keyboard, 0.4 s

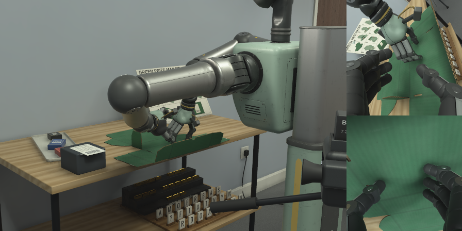R 34 519 1806, -19 97 15, -80 -7 -60, 59, tips 0 -39 145, 23 38 146, 0 38 147, -23 38 147. L -21 414 1642, 34 28 90, 39 83 -41, 38, tips 0 29 145, 23 -27 147, 0 -27 147, -23 -27 147. Base. Camera 1302, 0 22 97, 100 -1 0

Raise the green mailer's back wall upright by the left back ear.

R> z6 L> a79 r3 w54 k13 e15 j11 x19 thumb 0 -5 0 index 0 5 0 middle 0 5 0 ring 0 5 0
